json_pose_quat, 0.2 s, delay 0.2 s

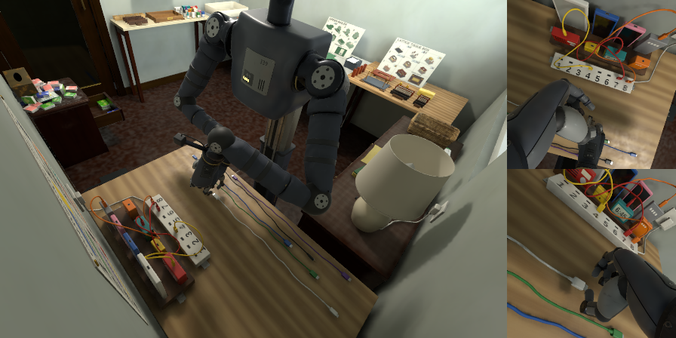R 296 0 28, 0 1 -100, 100 -1 0, 13, tips 17 27 106, 17 67 108, 6 43 75, -10 40 66, -22 39 60. L 407 28 245, -23 -71 -66, -59 -44 68, 15, tips 15 -26 125, 15 -68 125, 6 -43 74, -10 -40 66, -21 -40 59. Base. Camera 708 497 856, -56 -42 -72, -69 71 12
{"right": {"position": [0.296, 0.000, 0.028], "rotation": [0.002, -0.710, -0.704, -0.002], "gripper": 0.013, "thumb": [0.017, 0.027, 0.106], "index": [0.017, 0.067, 0.108], "middle": [0.006, 0.043, 0.075], "ring": [-0.010, 0.040, 0.066], "little": [-0.022, 0.039, 0.060]}, "left": {"position": [0.407, 0.028, 0.245], "rotation": [0.409, 0.848, -0.336, 0.025], "gripper": 0.015, "thumb": [0.015, -0.026, 0.125], "index": [0.015, -0.068, 0.125], "middle": [0.006, -0.043, 0.074], "ring": [-0.010, -0.040, 0.066], "little": [-0.021, -0.040, 0.059]}, "base": [0.000, 0.000, 0.000]}

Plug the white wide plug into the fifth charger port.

{"right": {"position": [0.295, 0.005, -0.001], "rotation": [0.002, -0.710, -0.704, 0.001], "thumb": [0.017, 0.026, 0.106], "ring": [-0.010, 0.040, 0.067], "little": [-0.021, 0.039, 0.060]}, "left": {"middle": [0.006, -0.043, 0.075], "little": [-0.021, -0.040, 0.058]}}
